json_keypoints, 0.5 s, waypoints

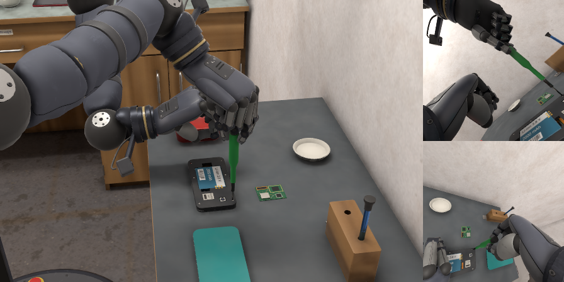R 491 -152 1023, 4 -1 -100, 94 -33 4, 2, tips 16 35 124, 16 59 125, 6 45 63, -10 43 56, -22 42 50. L 485 -37 961, 84 25 -49, -51 3 -86, 0, tips 21 -44 80, 18 -48 125, 6 -43 74, -10 -40 67, -22 -39 60. Base. Camera 509 -868 1489, -6 83 -56, 100 7 -1
{"right": {"points": [487.1, -151.8, 1142.9, 481.0, -148.7, 1022.6, 501.8, -156.1, 1023.4], "thumb": [15.8, 34.9, 123.8], "index": [16.2, 58.9, 125.1], "middle": [6.4, 45.1, 63.1], "ring": [-10.3, 42.9, 55.8], "little": [-22.1, 42.2, 50.5]}, "left": {"points": [384.5, -66.9, 1020.1, 479.8, -37.1, 952.7, 490.0, -37.6, 969.9], "thumb": [20.9, -44.3, 80.4], "index": [17.6, -47.9, 124.6], "middle": [6.0, -43.4, 74.3], "ring": [-10.1, -39.8, 66.6], "little": [-22.3, -38.7, 59.9]}, "base": [0.0, 0.0, 0.000]}

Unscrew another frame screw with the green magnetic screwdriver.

{"right": {"points": [485.4, -150.8, 1138.8, 480.3, -148.1, 1018.5, 499.1, -154.8, 1019.2], "thumb": [20.8, 61.0, 112.8], "index": [20.7, 33.5, 112.9], "middle": [6.3, 45.1, 63.0], "ring": [-10.6, 42.4, 55.6], "little": [-21.7, 42.2, 50.4]}, "left": {"thumb": [21.0, -44.0, 79.8], "index": [17.2, -47.6, 124.3], "middle": [6.0, -43.2, 74.8], "ring": [-10.1, -39.9, 66.5], "little": [-22.1, -38.9, 60.0]}, "base": [0.2, 0.0, 0.000]}
